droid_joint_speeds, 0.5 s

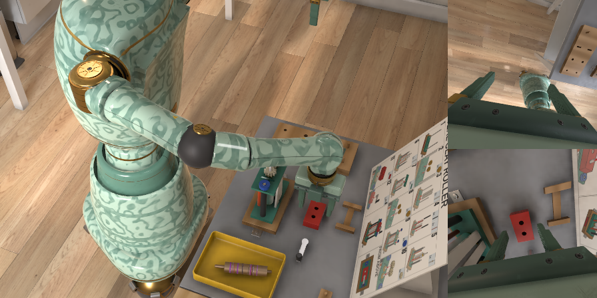R joints 105 21 -110 60 -105 90 -79, 638 -191 45, 0 -2 -100, 100 -1 0, 60. L joints 137 54 -107 101 153 -120 86, 489 296 270, 0 0 -100, 0 -100 0, 110. Torso joints 241. Base. Camera 769 -1088 1280, -25 61 -75, 93 37 -2

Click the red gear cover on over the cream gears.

[-0.09, -0.02, 0.00, -0.04, -0.01, -0.08, 0.02, 0.45, 0.00, 0.00, 0.00, 0.00, 0.00, 0.00, 0.00, 0.00, 0.000, 0.000, 0.000, 0.000]
